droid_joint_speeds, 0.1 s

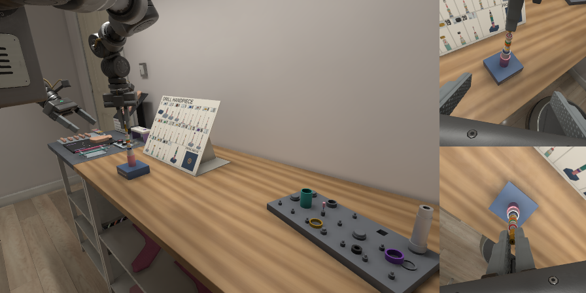R joints 94 -7 -113 60 -70 15 141, 590 -6 197, 1 1 -100, 30 -95 0, 8. L joints 92 41 -123 103 -14 11 73, 542 130 210, 13 -72 -68, -98 -18 0, 110. Torso joints 847. Camera -221 -543 390, 93 21 -31, 20 -98 -5

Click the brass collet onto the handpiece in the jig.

[-0.01, -0.01, -0.01, -0.03, 0.00, 0.01, -0.01, 1.00, 0.00, 0.00, 0.00, 0.00, 0.00, 0.00, 0.00, 0.00, 0.000]
